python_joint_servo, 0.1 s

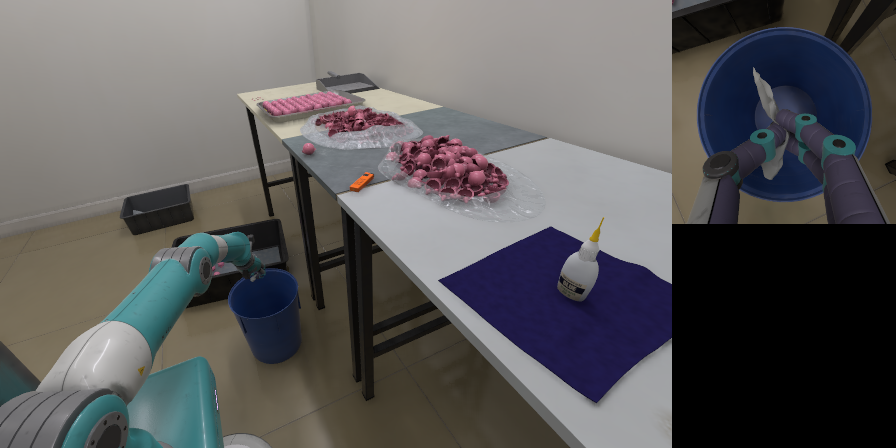R joints -67 89 36 -7 28 84, 318 593 371, 21 47 -86, 91 -40 0, 0, tips 0 -4 122, 10 1 124, -10 2 123. Torso joints 206. Camera 278 -259 1059, 30 78 -54, 91 -40 -7
arm.servo_j([-1.162, 1.561, 0.621, -0.131, 0.485, 1.461])
arm.gripper.move(0.000)
arm.move_thumb(0.000, -0.004, 0.122)
arm.move_index(0.010, 0.001, 0.124)
arm.move_middle(-0.010, 0.002, 0.123)
torso.move(0.206)

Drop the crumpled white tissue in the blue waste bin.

arm.servo_j([-1.162, 1.562, 0.618, -0.131, 0.486, 1.461])
arm.move_thumb(0.000, 0.002, 0.119)
arm.move_index(0.010, -0.005, 0.121)
arm.move_middle(-0.010, -0.003, 0.121)
